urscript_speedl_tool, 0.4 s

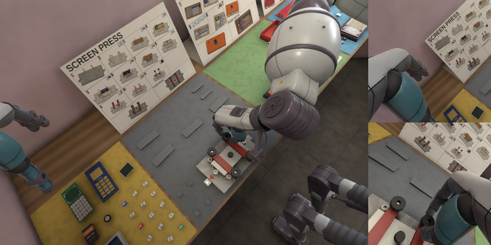R 83 578 259, 1 100 -1, -72 2 69, 11, tips 23 35 153, 25 78 155, 9 56 79. L -314 322 127, 0 100 0, 43 0 -90, 119, tips 21 14 152, 30 -130 154, 6 -130 154. Camera 648, -9 88 47, 99 10 0

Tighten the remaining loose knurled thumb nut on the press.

speedl(in_tool([-0.001, -0.003, 0.000, 0.02, 0.00, 0.44]), a=5) # right
rq_move(255) # right
set_thumb([0.003, 0.001, 0.001]) # right
set_index([0.000, 0.000, 0.000]) # right
set_middle([0.000, 0.000, 0.000]) # right
speedl(in_tool([0.000, 0.000, 0.000, 0.00, 0.00, 0.00]), a=5) # left
rq_move(0) # left
set_thumb([0.000, 0.000, 0.000]) # left
set_index([0.000, 0.000, 0.000]) # left
set_middle([0.000, 0.000, 0.000]) # left
